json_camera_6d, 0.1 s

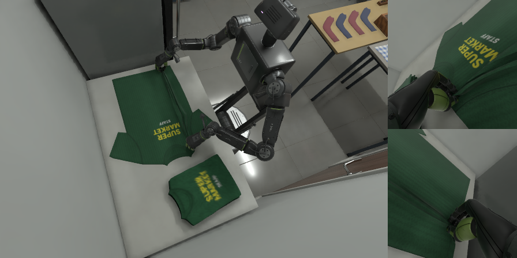R -227 -423 1502, -7 38 92, -93 31 -20, 3, tips 15 38 124, 20 56 125, 4 55 126, -12 50 122, -27 52 109. L -15 90 1310, -8 38 92, 93 -31 21, 1, tips 16 -39 125, 23 -55 126, 2 -55 126, -13 -48 122, -28 -49 110. Base. Camera 1261, 8 -38 -92
{"right": {"position": [-0.227, -0.423, 1.502], "rotation": [0.360, 0.873, -0.329, -0.930, 0.309, -0.200], "gripper": 0.003, "thumb": [0.015, 0.038, 0.124], "index": [0.020, 0.056, 0.125], "middle": [0.004, 0.055, 0.126], "ring": [-0.012, 0.050, 0.122], "little": [-0.027, 0.052, 0.109]}, "left": {"position": [-0.015, 0.090, 1.310], "rotation": [-0.360, -0.873, 0.329, 0.930, -0.305, 0.205], "gripper": 0.001, "thumb": [0.016, -0.039, 0.125], "index": [0.023, -0.055, 0.126], "middle": [0.002, -0.055, 0.126], "ring": [-0.013, -0.048, 0.122], "little": [-0.028, -0.049, 0.110]}, "base": [0.000, 0.000, 0.000]}

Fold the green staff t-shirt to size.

{"right": {"position": [-0.230, -0.426, 1.490], "rotation": [0.361, 0.872, -0.330, -0.930, 0.309, -0.200], "gripper": 0.000, "thumb": [0.020, 0.075, 0.103], "index": [0.020, 0.036, 0.116], "middle": [0.005, 0.042, 0.119], "ring": [-0.012, 0.050, 0.122], "little": [-0.027, 0.052, 0.109]}, "left": {"position": [-0.016, 0.087, 1.297], "rotation": [-0.360, -0.873, 0.329, 0.930, -0.306, 0.205], "gripper": 0.000, "thumb": [0.020, -0.079, 0.102], "index": [0.019, -0.033, 0.115], "middle": [0.005, -0.041, 0.119], "ring": [-0.013, -0.047, 0.121], "little": [-0.028, -0.049, 0.110]}, "base": [0.000, 0.000, 0.000]}
